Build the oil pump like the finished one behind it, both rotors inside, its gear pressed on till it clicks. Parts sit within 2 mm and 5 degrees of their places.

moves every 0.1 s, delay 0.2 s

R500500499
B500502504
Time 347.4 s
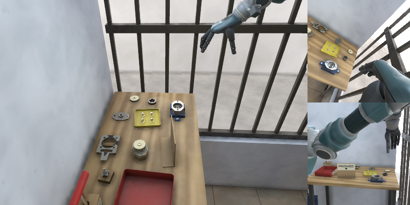C537 R560591449500600500403500523096t515488623i521606624m504606625r487607622l472604602e665534439

B500506515
B499512531
R499499497 B498519547
B498525560
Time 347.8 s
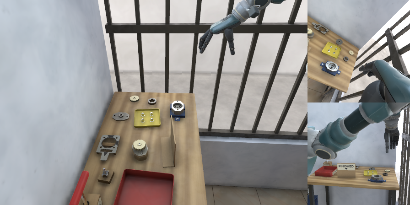C537 R557591447500600499402500521096t515488623i521606624m504606625r487607622l472604602e664534439

B497529569
B497531576
B496532579
B496532579
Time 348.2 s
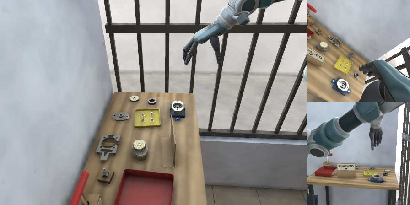C537 R538591424501600500400501504096t515488623i521606624m504606625r487607622l472604602e647534435

B496530575
B497527568
B498523558
B498518544
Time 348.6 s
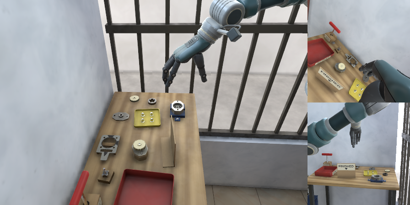C537 R521591390501600500401501483096t515488623i521606624m504606625r487607622l472604602e624534425

B499512529
B500505513
hold
hold
